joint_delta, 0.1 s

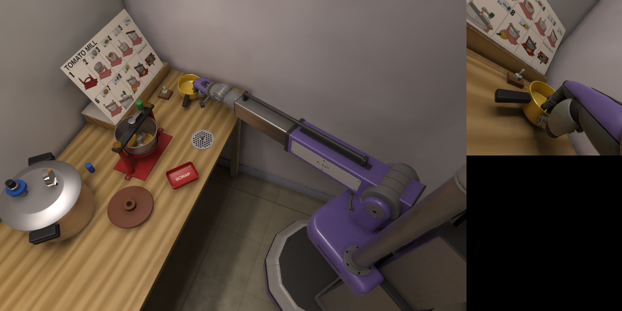R joints -13 82 237 -17 -21 19, 926 195 45, 42 4 -91, 90 10 42, 0, tips 15 42 121, 23 56 121, 6 55 122, -8 28 65, -17 31 56. Torso joints 600. Base. Camera -12 622 1069, 45 -31 -84, -55 -84 2

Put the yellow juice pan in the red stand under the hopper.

R501524496517479482500t506535478i497485495m499481488r500500499l501500501 B500500500
